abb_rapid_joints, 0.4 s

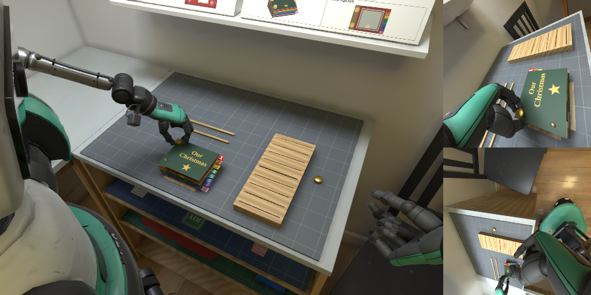R joints 60 66 -52 105 -69 67 -52, 500 -152 237, 18 97 -13, 1 -13 -99, 6, tips 15 32 124, 15 63 126, 7 44 74, -10 40 66, -21 39 60. L joints 33 106 -58 125 82 -22 5, 378 362 73, 0 0 -100, -92 39 0, 17, tips 15 -31 124, 24 -64 125, 6 -63 125, -10 -41 60, -22 -40 55. Torso joints 283. Base. Camera 142 -237 667, 38 59 -71, 81 -59 -6
T_ROB_R: MoveAbsJ [60.4,66.0,-51.9,104.6,-68.5,66.8,-51.6], vmax, fine, tool0;
T_ROB_R: g_MoveTo 6.2;
T_ROB_R: Set_thumb [15.0,32.0,123.9];
T_ROB_R: Set_index [15.2,62.6,125.6];
T_ROB_R: Set_middle [6.6,43.8,74.1];
T_ROB_R: Set_ring [-9.7,40.2,65.8];
T_ROB_R: Set_little [-21.1,38.8,59.9];
T_ROB_L: MoveAbsJ [33.0,105.8,-57.7,125.0,81.9,-21.6,4.6], vmax, fine, tool0;
T_ROB_L: g_MoveTo 17.0;
T_ROB_L: Set_thumb [15.2,-31.3,124.4];
T_ROB_L: Set_index [23.7,-63.6,125.4];
T_ROB_L: Set_middle [6.2,-63.0,125.1];
T_ROB_L: Set_ring [-10.4,-40.8,60.1];
T_ROB_L: Set_little [-21.9,-40.3,54.6];
Set_torso [283.4];
Set_base [0.0,0.0,0.0];

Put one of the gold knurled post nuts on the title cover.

T_ROB_R: MoveAbsJ [60.4,66.0,-51.9,104.7,-68.6,66.8,-51.5], vmax, fine, tool0;
T_ROB_R: g_MoveTo 6.4;
T_ROB_R: Set_thumb [15.1,32.4,124.0];
T_ROB_R: Set_index [15.2,62.1,125.4];
T_ROB_R: Set_middle [6.6,43.9,74.2];
T_ROB_R: Set_ring [-9.7,40.2,65.4];
T_ROB_R: Set_little [-20.8,38.7,59.9];
T_ROB_L: MoveAbsJ [39.1,100.5,-60.2,115.2,119.2,-34.3,-51.8], vmax, fine, tool0;
T_ROB_L: g_MoveTo 1.9;
T_ROB_L: Set_thumb [15.2,-35.4,123.4];
T_ROB_L: Set_index [23.1,-61.9,124.4];
T_ROB_L: Set_middle [6.2,-60.4,124.2];
T_ROB_L: Set_ring [-10.5,-41.0,60.0];
T_ROB_L: Set_little [-21.5,-40.3,54.4];
Set_base [0.0,-0.1,0.0];
